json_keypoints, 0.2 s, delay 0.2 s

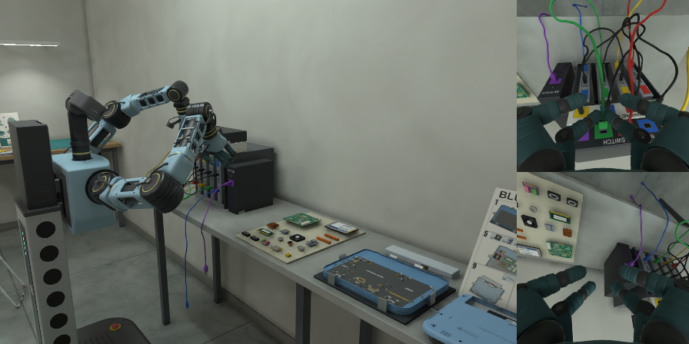R 434 -335 1016, 50 18 -85, -34 94 0, 36, tips 19 -26 111, 19 26 111, -19 18 131, -19 -18 131. L 489 -44 1054, 36 10 -93, 1 99 11, 37, tips 19 27 111, 19 -26 111, -19 -8 129, -19 9 129. Base. Camera -317 -1495 1324, 60 77 -24, 79 -62 -1
{"right": {"points": [374.1, -357.1, 1117.4, 443.4, -361.9, 1015.6, 424.1, -308.9, 1015.6], "thumb": [18.6, -26.2, 110.6], "index": [18.6, 26.4, 110.7], "middle": [-18.6, 18.4, 131.0], "ring": [-18.6, -18.5, 131.2]}, "left": {"points": [445.5, -56.2, 1165.5, 489.5, -15.9, 1057.6, 489.1, -72.3, 1051.3], "thumb": [18.6, 26.6, 111.1], "index": [18.6, -26.3, 110.9], "middle": [-18.6, -8.4, 128.8], "ring": [-18.6, 9.0, 128.5]}, "base": [0.0, 0.0, 0.000]}

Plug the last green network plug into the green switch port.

{"right": {"points": [374.3, -357.0, 1117.4, 443.5, -361.9, 1015.5, 424.2, -308.9, 1015.4], "thumb": [18.5, -26.3, 110.6], "index": [18.6, 26.6, 110.8], "middle": [-18.6, 17.8, 130.2], "ring": [-18.6, -18.3, 131.2]}, "left": {"points": [460.9, -56.5, 1165.4, 504.1, -14.9, 1057.6, 503.6, -71.6, 1050.6], "thumb": [18.6, 26.7, 111.2], "index": [18.6, -26.8, 111.4], "middle": [-18.6, 9.9, 118.4], "ring": [-18.6, -9.3, 118.1]}, "base": [0.1, 0.0, 0.000]}
